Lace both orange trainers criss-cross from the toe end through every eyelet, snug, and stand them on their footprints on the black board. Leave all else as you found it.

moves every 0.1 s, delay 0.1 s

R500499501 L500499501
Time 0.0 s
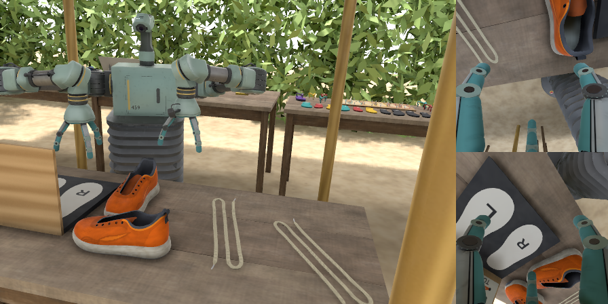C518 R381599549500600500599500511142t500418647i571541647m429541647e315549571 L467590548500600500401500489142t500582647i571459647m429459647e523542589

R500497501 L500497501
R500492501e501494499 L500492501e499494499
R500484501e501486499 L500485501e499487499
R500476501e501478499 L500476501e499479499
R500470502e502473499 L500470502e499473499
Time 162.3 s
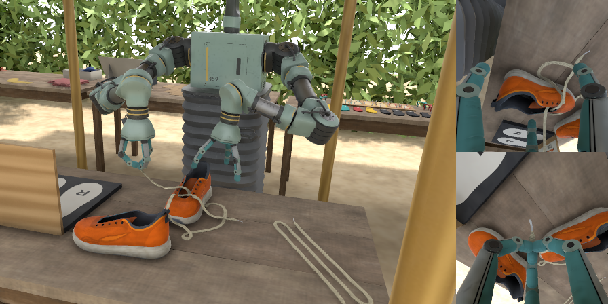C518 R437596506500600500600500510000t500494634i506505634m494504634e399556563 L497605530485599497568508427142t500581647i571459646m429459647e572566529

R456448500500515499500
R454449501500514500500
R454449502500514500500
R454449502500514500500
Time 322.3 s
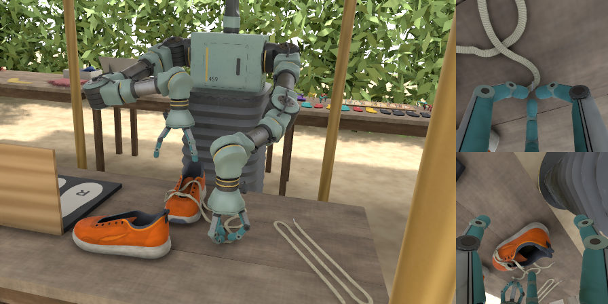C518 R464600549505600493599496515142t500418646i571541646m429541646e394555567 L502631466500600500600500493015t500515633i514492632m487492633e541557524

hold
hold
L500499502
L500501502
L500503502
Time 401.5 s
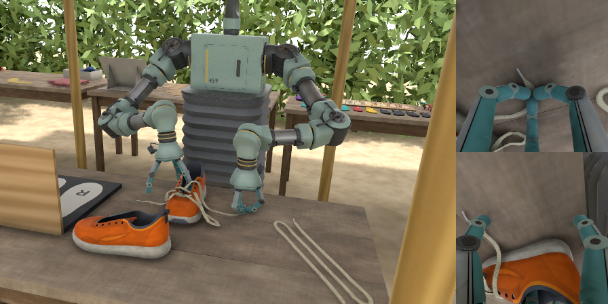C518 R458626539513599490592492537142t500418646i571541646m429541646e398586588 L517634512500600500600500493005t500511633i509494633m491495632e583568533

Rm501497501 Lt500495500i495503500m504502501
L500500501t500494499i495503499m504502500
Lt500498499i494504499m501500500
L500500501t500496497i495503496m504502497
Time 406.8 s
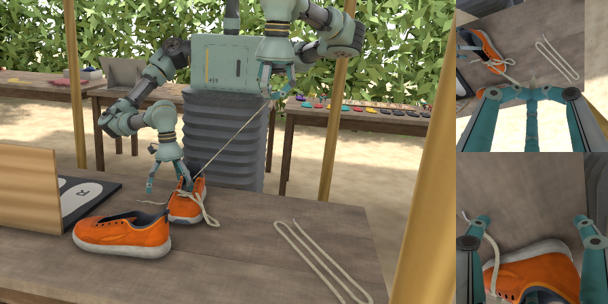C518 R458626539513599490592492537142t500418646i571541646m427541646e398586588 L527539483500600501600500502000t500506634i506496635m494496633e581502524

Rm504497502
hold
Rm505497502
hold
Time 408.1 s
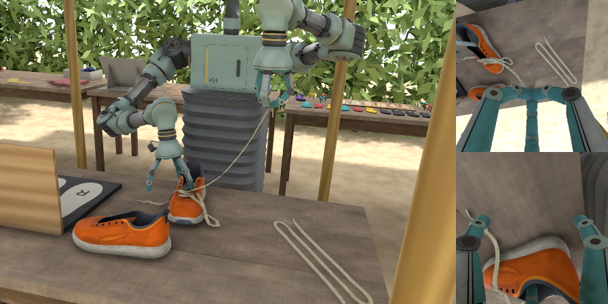C518 R458623539513599489592491537142t500418646i571541646m430540647e397585587 L527548484502600499599498513000t500507634i506496635m494496633e582504523

R500468501 L501558508496474497500
R500460502m503499501 L499557509496474497500e504533497
R500453502m502500500 L497556509496473498500
R501453504500501500500m498502499e492462476 L493554511496473498500
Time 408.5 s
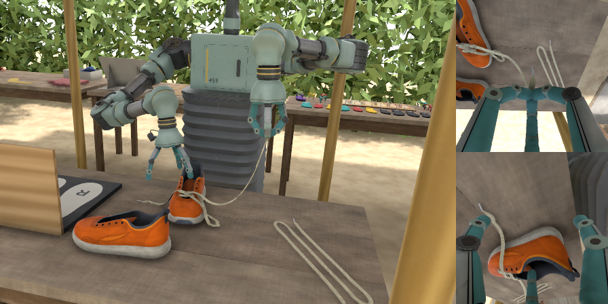C518 R458612539513599489592492537142t500418646i571541646m433539648e394577581 L527568487506600496590496543000t500507634i506496635m494496633e585514522

R506464514502506502500m496502498e496466477 L486551513496474498500
R512479527504512503500m496502499e502472478 L479547515495474498500
R516490537505516505500e507474477 L471543518495474498500
R516494538505517505500e510477478 L465540520494474499500
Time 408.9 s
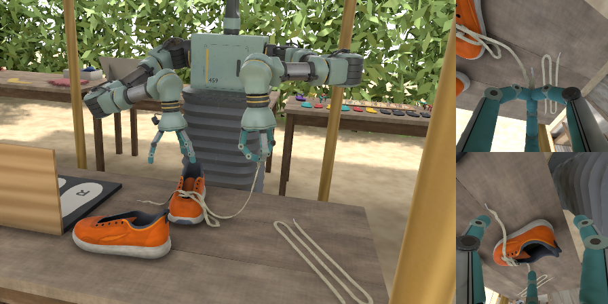C518 R461601544510599491595493529142t500418646i571541646m430541647e392565573 L522585490510599494572497569000t500507634i506496635m494496633e583523521

R511496528503512504500e507484484 L460536521494474499500
L457533521494474499500
L454529520494474499500
R500499502 L451526520494474499500
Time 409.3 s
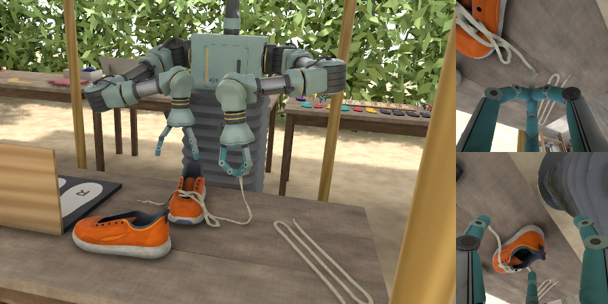C518 R464600553505600493599496516142t500418646i571541646m429541647e394558567 L509598497514599491548501588000t500507634i506496635m494496633e571527518

L449522520493474500500
L450518518493476500500
L464511513495483500500
hold
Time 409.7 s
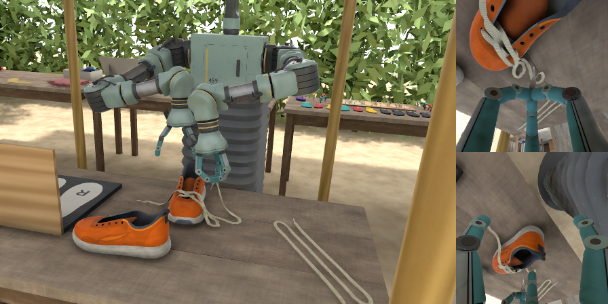C518 R464600553505600493599496517142t500418646i571541646m429541647e394558567 L493606504518598488521508597000t500507634i506496635m494496633e552529517

L496500503
hold
hold
hold
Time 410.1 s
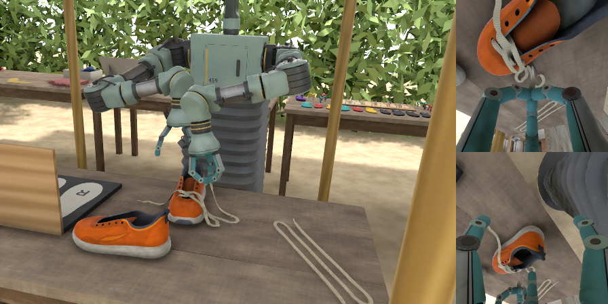C518 R464600553505600493599496517142t500418646i571541646m429541647e394558567 L490607505519597488516509598000t500507634i506496635m494496633e546529517

hold
R500499501
R500499501
R500499501
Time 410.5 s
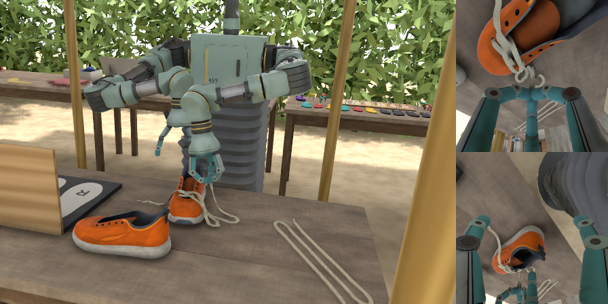C518 R464600553505600493599496517142t500418646i571541646m429541647e394558567 L490607505519597488517509598000t500507634i506496635m494496633e546529517

hold
hold
L501498500503498505500
L501497500506497511500
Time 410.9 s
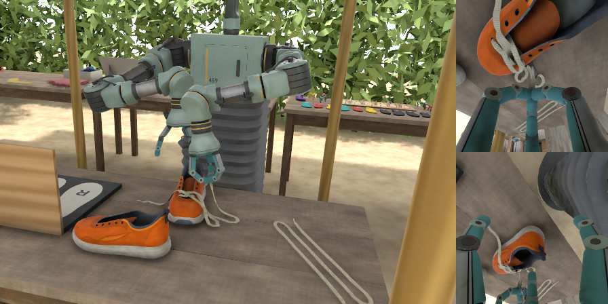C518 R464600553505600493599496517142t500418646i571541646m429541647e394558567 L490607505519598488517509598000t500507634i506496635m494496633e546529517

L502497500508496515500
L502498500509497516500
L501501501509497516500
L499502502509497515500
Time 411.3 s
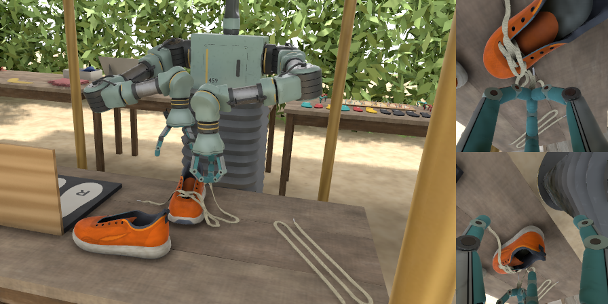C518 R464600553505600493599496517142t500418646i571541646m429541647e394558567 L490607505503600498512502599000t500507634i506496635m494496633e555532517

L499502502506498511500
hold
L500499501501500502500
L500499501
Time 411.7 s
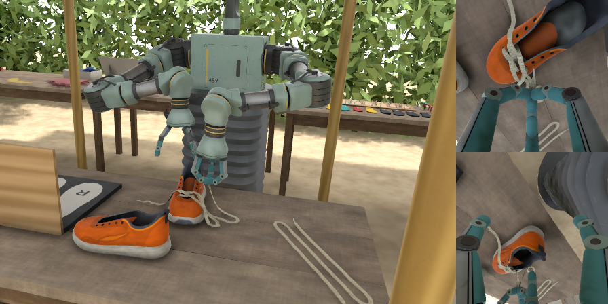C518 R464600553505600493599496517142t500418646i571541646m429541647e394558567 L489608505491599505510496599000t500507634i506496635m494496633e562537518

hold
hold
L498497504
L497496506
L496496506
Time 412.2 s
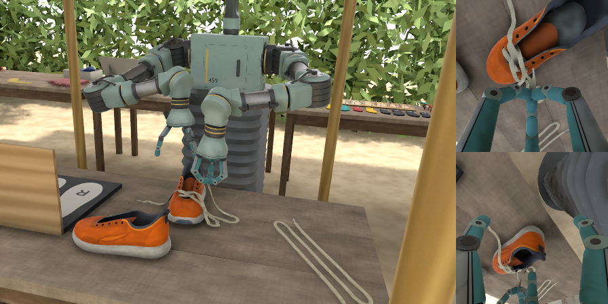C518 R464600553505600493599496517142t500418646i571541646m429541647e394558567 L489608505491599505510496599000t500507634i506496635m494496633e562537518

hold
hold
hold
hold
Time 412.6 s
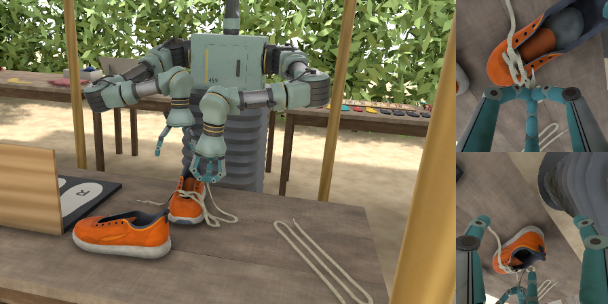C518 R464600553505600493599496517142t500418646i571541646m429541647e394558567 L488607507491599505510496599000t500507634i506496635m494496633e561537517

hold
L499499501
L498500501
L497501501
L498502501
L498502502
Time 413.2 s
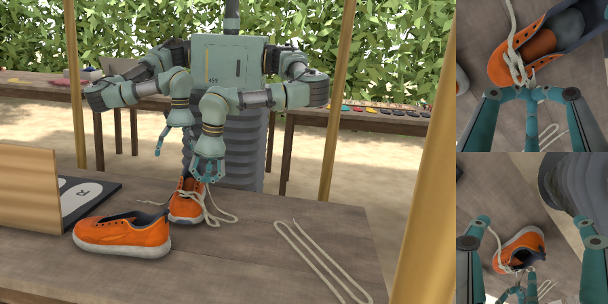C518 R464600553505600493599496517142t500418646i571541646m429541647e394558567 L487607507491599505510496599000t500507634i506496635m494496633e560537517

L498502502e497508501
L498502503
L498502502
L499501502
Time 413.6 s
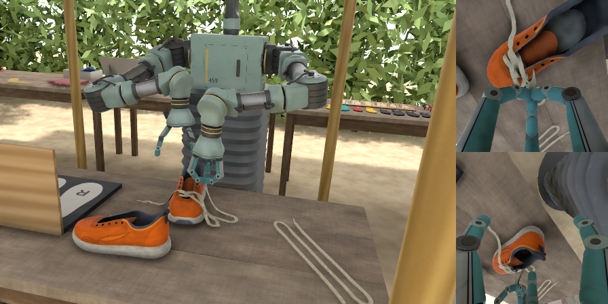C518 R464600553505600493599496517142t500418646i571541646m429541647e394558567 L486608507491599505510495599000t500507634i506496635m494496633e559539518

hold
hold
R498505490
R495511478500499500500
